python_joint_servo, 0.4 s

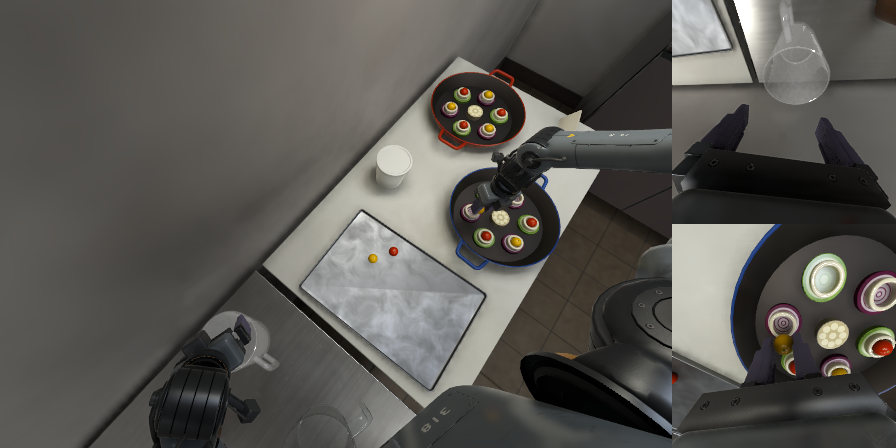R joints 49 85 -100 88 -39 -1 -63, 264 -596 1079, 0 0 -100, -42 -91 0, 27. L joints -19 -9 -7 144 -49 -105 46, 335 144 1291, 42 0 -91, 0 100 0, 94. Torso joints 786. Base. Head -35 69. Camera 206 -32 1893, 30 -21 -93, -57 -82 0
right.servo_j([0.862, 1.482, -1.745, 1.531, -0.684, -0.025, -1.099])
right.gripper.move(0.027)
left.servo_j([-0.332, -0.160, -0.124, 2.509, -0.847, -1.841, 0.809])
left.gripper.move(0.094)
torso.move(0.786)
base.move(0.000, 0.000, 0.000)
head.move(-0.612, 1.196)

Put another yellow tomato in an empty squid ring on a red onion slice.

right.servo_j([0.847, 1.421, -1.752, 1.448, -0.663, -0.003, -1.103])
right.gripper.move(0.025)
head.move(-0.610, 1.196)
